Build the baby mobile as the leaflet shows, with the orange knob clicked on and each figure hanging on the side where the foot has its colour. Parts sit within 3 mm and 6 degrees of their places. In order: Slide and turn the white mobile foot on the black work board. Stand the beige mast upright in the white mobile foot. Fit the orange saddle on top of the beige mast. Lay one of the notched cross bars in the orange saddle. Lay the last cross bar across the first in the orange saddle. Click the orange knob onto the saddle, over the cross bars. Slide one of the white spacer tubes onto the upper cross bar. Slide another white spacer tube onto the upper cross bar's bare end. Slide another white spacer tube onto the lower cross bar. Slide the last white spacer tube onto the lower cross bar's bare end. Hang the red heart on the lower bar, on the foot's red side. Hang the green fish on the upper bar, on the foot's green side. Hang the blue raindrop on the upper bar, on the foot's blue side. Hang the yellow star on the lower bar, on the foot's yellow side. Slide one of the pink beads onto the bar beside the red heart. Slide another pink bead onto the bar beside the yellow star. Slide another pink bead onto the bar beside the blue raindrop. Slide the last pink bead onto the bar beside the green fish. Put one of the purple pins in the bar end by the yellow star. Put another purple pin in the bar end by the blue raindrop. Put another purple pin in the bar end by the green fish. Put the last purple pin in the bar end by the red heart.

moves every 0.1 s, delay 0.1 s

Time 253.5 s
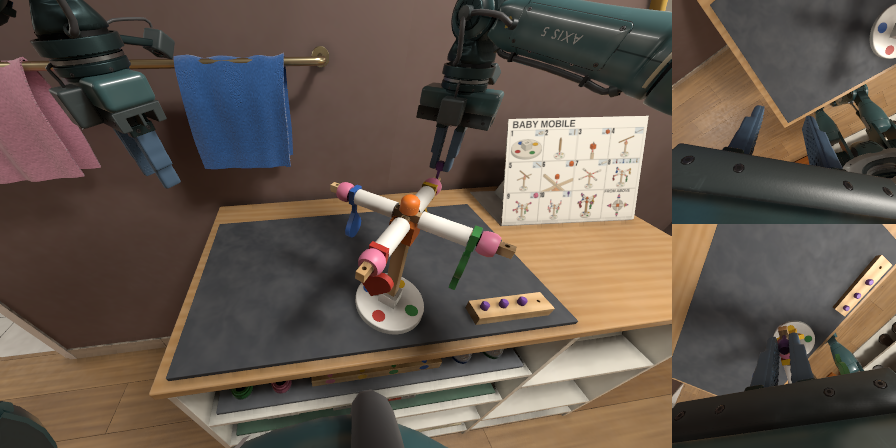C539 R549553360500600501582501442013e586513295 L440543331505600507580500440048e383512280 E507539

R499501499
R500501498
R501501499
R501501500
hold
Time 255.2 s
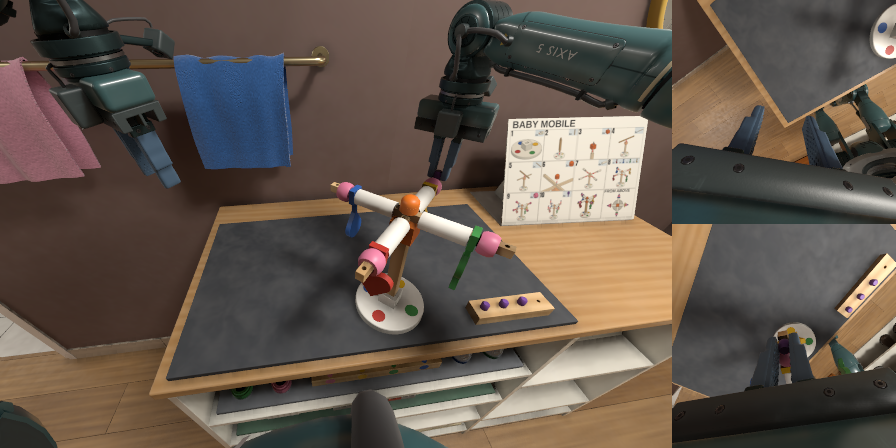C539 R549557359500600501582501442013e587514295 L441543331505600507580500440048e383512280 E507539

hold
hold
hold
hold
R500488500e496491498
R500477500
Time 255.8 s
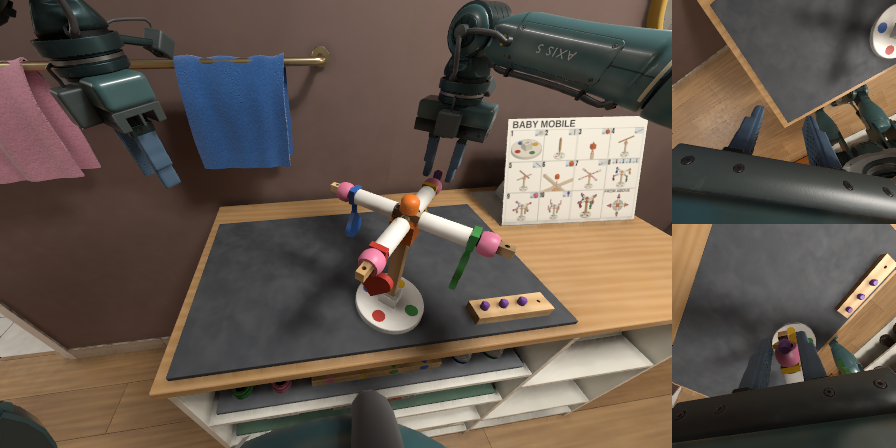C539 R549557359500600500582500442030e587514295 L441543331505600507580500440048e383512280 E507539

R503477496500498500500
R506483491500494500500
R514487484500488500500
R522491476499481500500
R529500471499475500500
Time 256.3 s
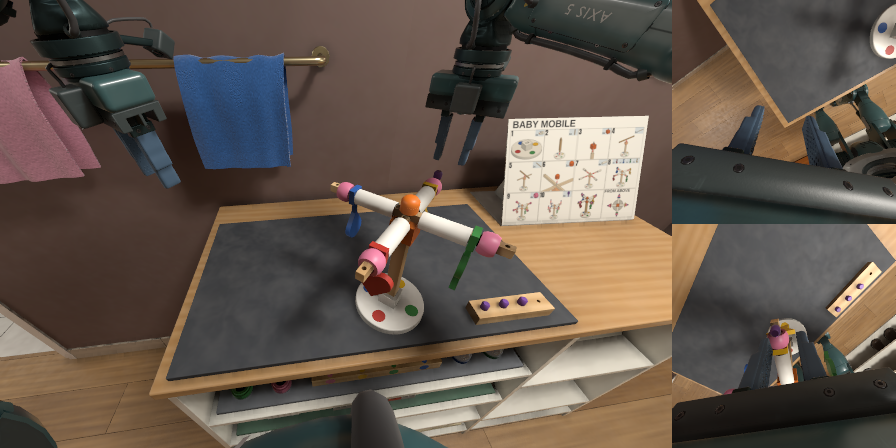C539 R552547355500600501587500451030e589509292 L441543331505600507580500440048e383512280 E507539

R535509470499471500500
R539521471499468500500
R539532474499466501500
R537541477499466501500
R535546480500467500500
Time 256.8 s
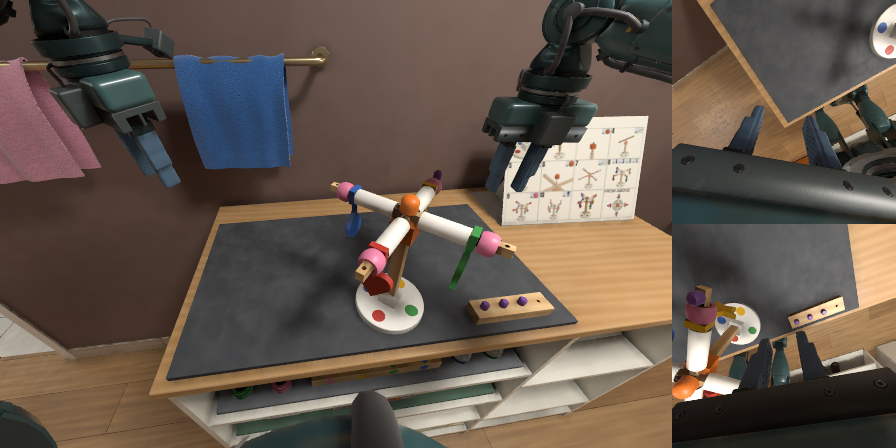C539 R571555340500600499600500505030e611516279 L440543331505600507580500440048e383512280 E507539

R532550483500468500500
R528551485500469500500e521523477
R525552487500470500500e517519478
R523551488500471501500
R517541491501477501500
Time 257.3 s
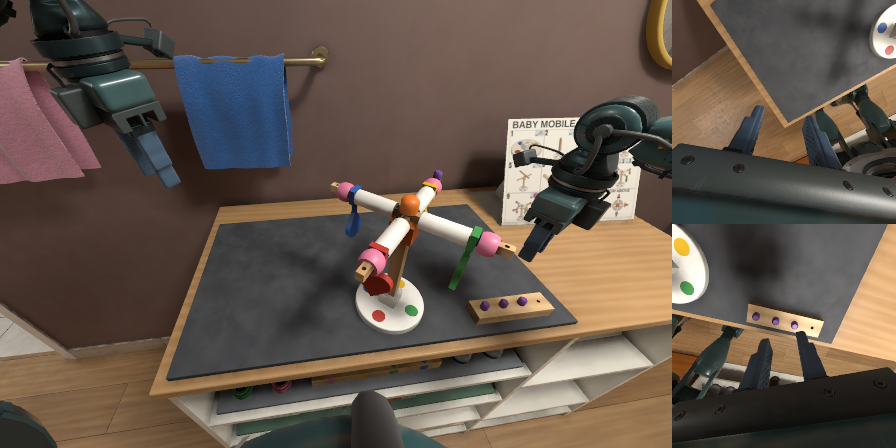C539 R588583331501600500579500561030e625529266 L440543331505600507580500440048e383512280 E507539

R511529493501484500500
R506515496500491500500
hold
hold
hold
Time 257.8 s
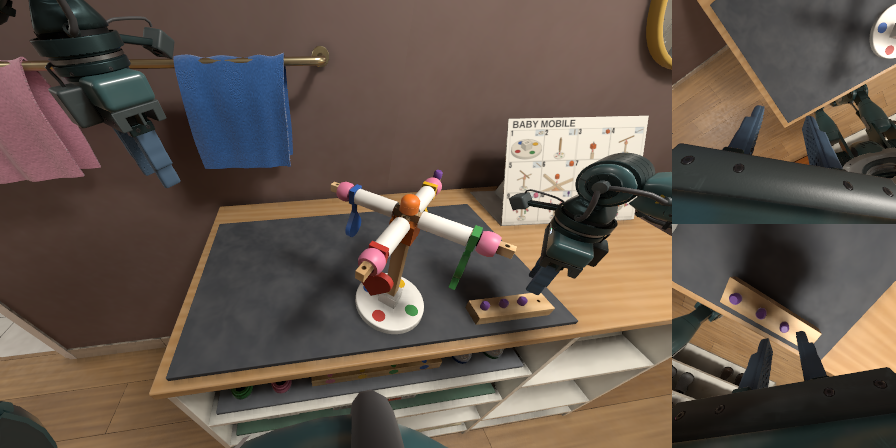C539 R594596327500600500560500580030e628535261 L441542331505600507580500440048e383512280 E507539

R499509501
R499519501
R500525500500501500500
R500525500
R500522500
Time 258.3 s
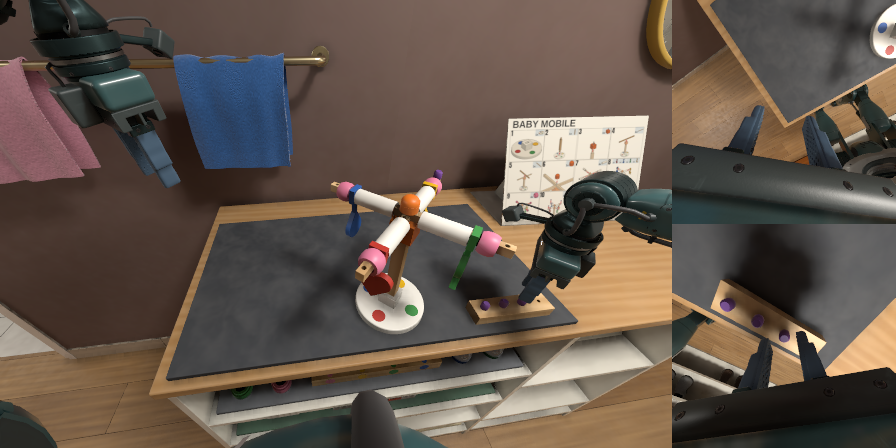C539 R594603327500600500561500579030e628537262 L441542331505600507580500440048e383512280 E507539

R500517500
R500509500
R500502500
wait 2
R500500500500500500470
hold
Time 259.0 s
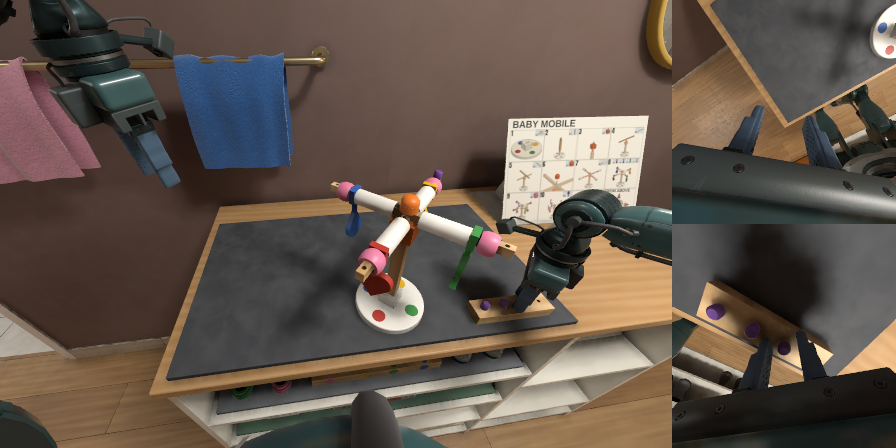C539 R594611327500600500561500579030e628540262 L441542331505600507580500440048e383512280 E507539

hold
hold
hold
hold
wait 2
R500490500
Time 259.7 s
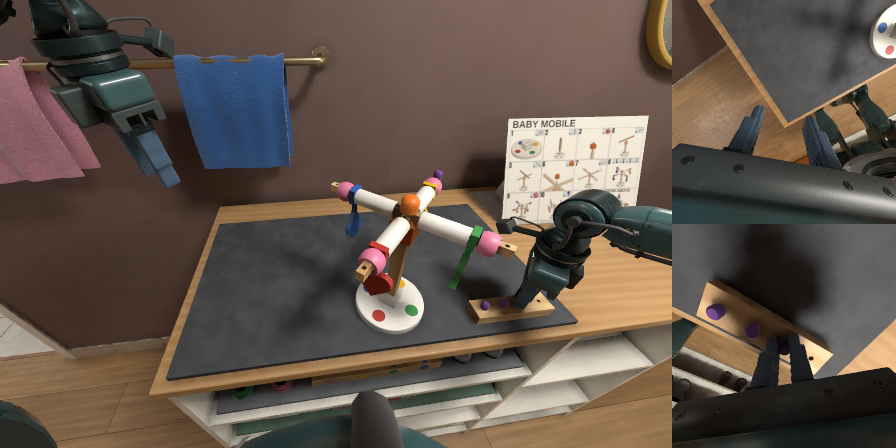C539 R594611328500600500561500579013e628540262 L441542331505600507580500440048e383512280 E507539

R499481500
R498476500
R495474501500500499500e499488501
R488468502
R480463503499501499500
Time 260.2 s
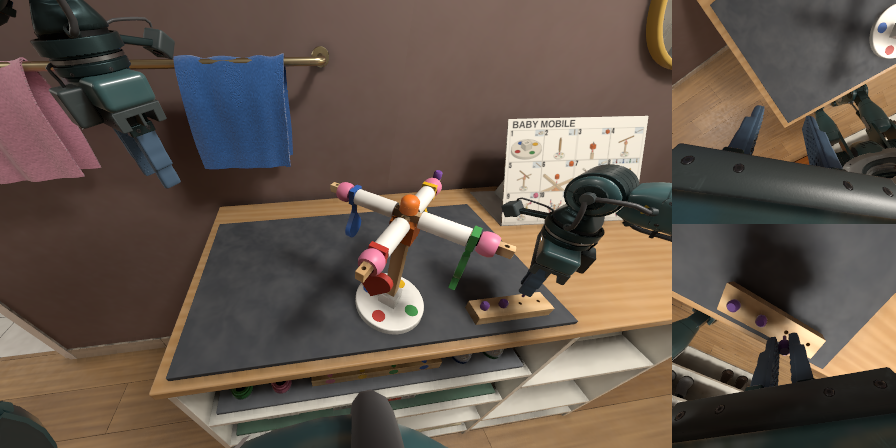C539 R592599328501600500561499579013e628536262 L441543331505600507580500440048e383512280 E507539

R473456505498501498500
R470452507498501498500
R467451508
R466454508499501499500e479476522
R464456509e475474523
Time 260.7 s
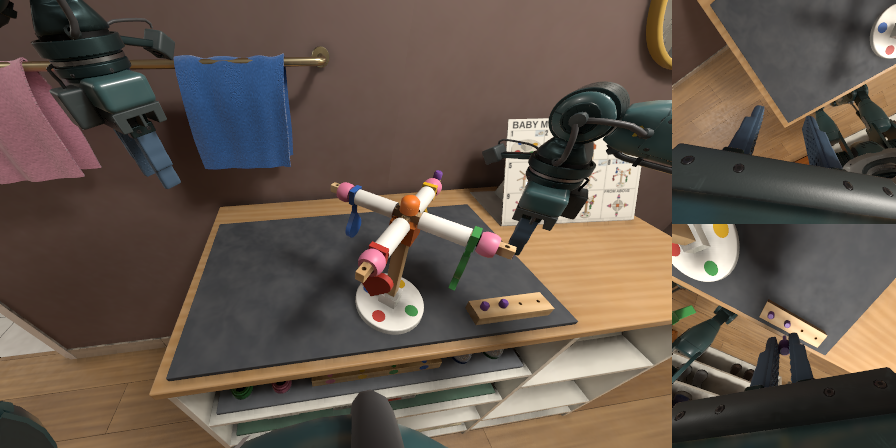C539 R576574331503600498562500578013e621527272 L441543331505600507580500440048e383512280 E507539

R462457510
R459460511
R456464512
R453467514500499500500
R450470515e454476519
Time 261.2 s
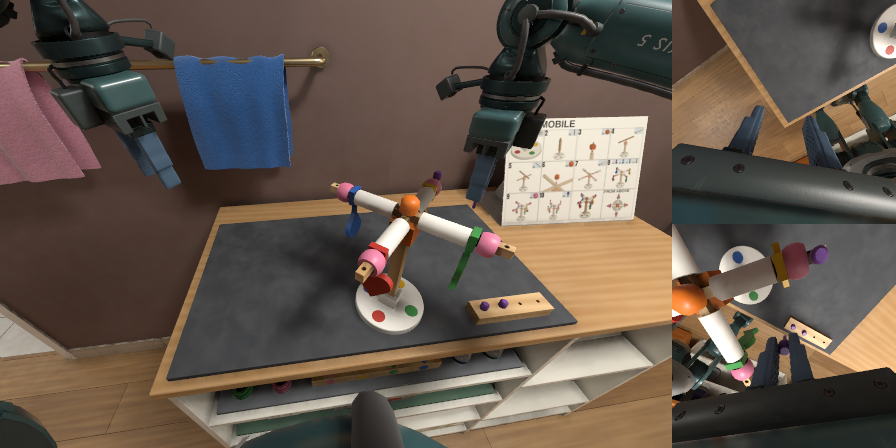C539 R553551337503600498563500578013e604514285 L440543331505600507580500440048e383512280 E507539

R448477515500499501500e451475515
R446483516501498501500e448483515
R444491516502498501500
R442499516502498502500
R445508514501498502500
